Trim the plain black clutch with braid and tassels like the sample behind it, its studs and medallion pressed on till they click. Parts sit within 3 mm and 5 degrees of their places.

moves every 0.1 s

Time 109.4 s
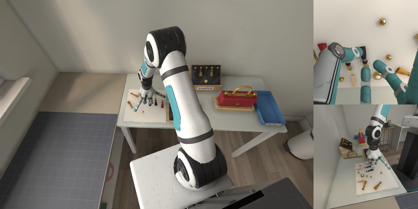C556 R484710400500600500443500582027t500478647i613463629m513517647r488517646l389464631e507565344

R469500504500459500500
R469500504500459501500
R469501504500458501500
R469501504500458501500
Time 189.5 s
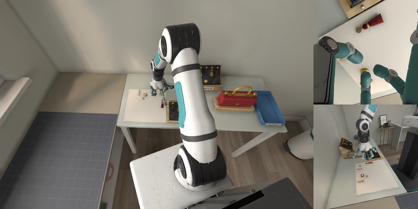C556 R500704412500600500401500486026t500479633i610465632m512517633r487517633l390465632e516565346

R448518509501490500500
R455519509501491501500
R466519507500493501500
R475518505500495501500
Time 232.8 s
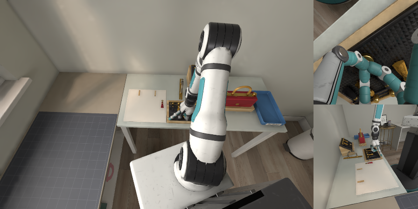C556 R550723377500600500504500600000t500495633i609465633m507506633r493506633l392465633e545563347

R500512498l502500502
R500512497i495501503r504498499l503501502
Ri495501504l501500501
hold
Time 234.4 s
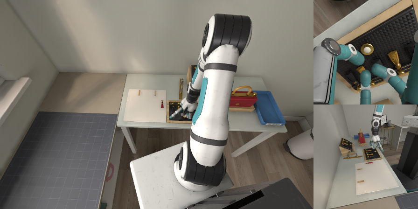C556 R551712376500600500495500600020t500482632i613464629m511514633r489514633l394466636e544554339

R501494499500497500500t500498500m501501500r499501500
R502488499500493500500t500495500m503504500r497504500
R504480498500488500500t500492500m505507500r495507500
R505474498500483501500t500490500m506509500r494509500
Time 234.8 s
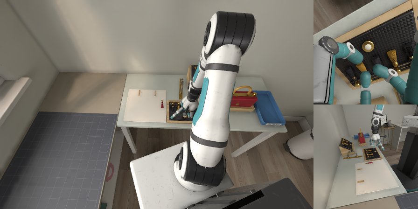C556 R552707376500600500485500599028t500478632i613464629m513517633r487517633l394466636e544551335

R506469498500480501500t500489501m507510501r493509501
R506469498500479500500t500489506m507510506r493510506
R505471498500480499500t500489509m507510509r493510509
R505475498500483500500t500489512m505507510r495507510
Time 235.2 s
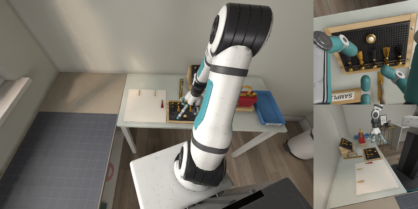C556 R554694375500600500455500589056t500464638i613464629m521529638r479529638l394466636e543543325

R504482499500488500500t500489509m507509509r493509509
R503490499500493500500t500489505m507509505r493509505
R501496499t500489501m507510502r493510502
R500498499t500489500m507510501r493510501
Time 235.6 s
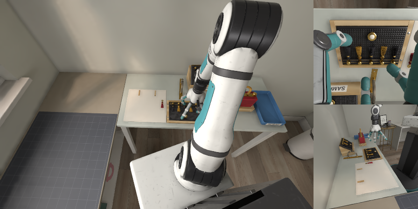C556 R555689375500600500445500583083t500450647i613464629m529540646r471540646l394466636e543540321

Rt500488500m507510500r493510500
Rt500488500m507510500r493510500
Rt500489500m507510500r493510500
Rt500489500m507510500r493510500
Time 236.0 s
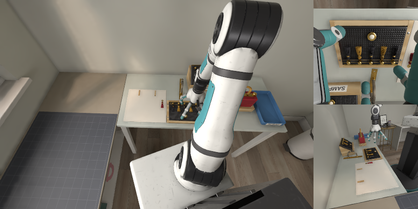C556 R555688375500600500445500583111t500436647i613464629m537551647r463551647l394466636e543540321

Rt500489500m507510500r493510500
Rt500489500m507510500r493510500
Rt500488500m507509500r493509500
Rt500488500m507509500r493509500
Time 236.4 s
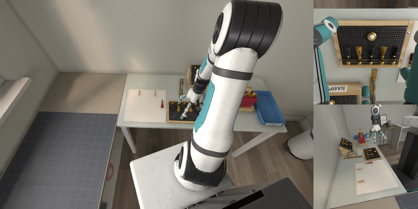C556 R555688375500600500445500583140t500422647i613464629m546563647r454563647l394466636e543540321

Rt500489500m506509500r493509500
Rt500493500m505507500
hold
Rr500501500
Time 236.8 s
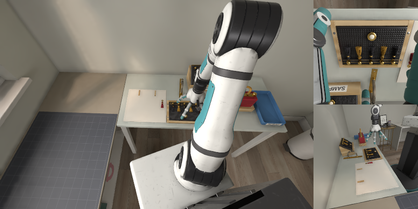C556 R555688375500600500445500583158t500411647i613464629m553573647r447572647l394466636e543540321

hold
hold
hold
hold
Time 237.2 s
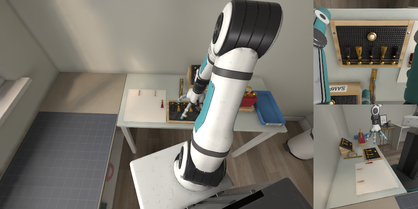C556 R555688375500600500445500583158t500410647i613464629m553573647r447573647l394466636e543540321

done
